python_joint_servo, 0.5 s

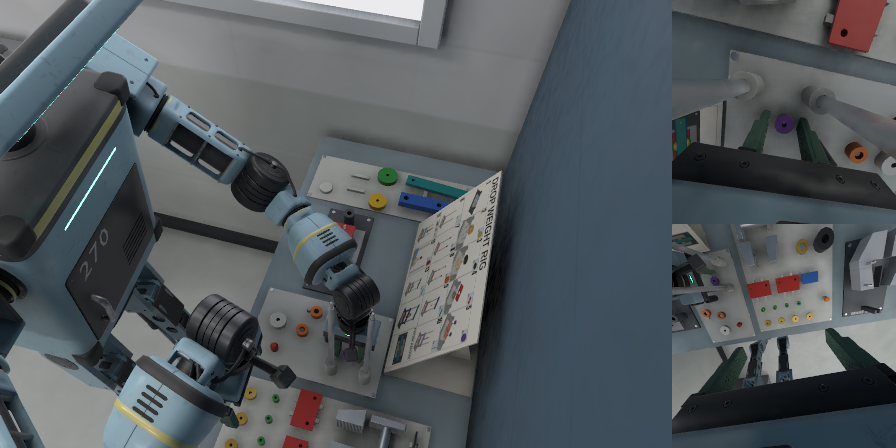R joints 91 45 -75 116 91 -102 71, 387 -192 312, 0 0 -100, 0 -100 0, 110. L joints 63 1 -67 45 59 -75 -56, 523 17 18, -2 -16 -99, -100 9 0, 38. Torso joints 519. Base. Camera 593 -460 1182, -12 57 -81, 98 22 1
right.servo_j([1.591, 0.778, -1.300, 2.020, 1.591, -1.781, 1.235])
right.gripper.move(0.110)
left.servo_j([1.096, 0.012, -1.177, 0.787, 1.030, -1.301, -0.973])
left.gripper.move(0.038)
torso.move(0.519)
base.move(0.000, 0.000, 0.000)

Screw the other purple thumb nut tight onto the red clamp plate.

right.servo_j([1.586, 0.778, -1.303, 2.016, 1.590, -1.778, 1.232])
left.servo_j([1.109, 0.028, -1.213, 0.815, 1.060, -1.299, -0.958])
left.gripper.move(0.012)
torso.move(0.520)
